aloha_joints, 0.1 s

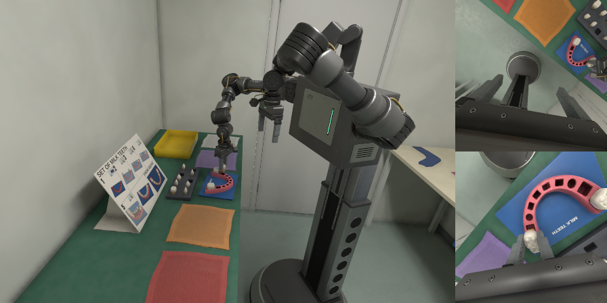R joints 83 62 -120 119 -59 -19 16, 361 -405 884, 0 0 -100, 81 59 0, 25. L joints 125 -7 -88 118 -71 29 -140, 313 -47 1212, 0 0 -100, 0 -100 0, 110. Torso joints 843. Base. Camera 804 818 1588, -32 -85 -43, -94 33 6
[2.175, -0.113, -1.530, 2.055, -1.234, 0.507, -2.443, 1.00, 1.451, 1.089, -2.089, 2.072, -1.031, -0.332, 0.271, 0.23, 0.843, 0.000, 0.000, 0.000]

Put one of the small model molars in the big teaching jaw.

[2.179, -0.112, -1.526, 2.054, -1.235, 0.512, -2.444, 1.00, 1.462, 1.083, -2.118, 2.068, -1.007, -0.336, 0.270, 0.00, 0.841, 0.000, 0.000, 0.000]
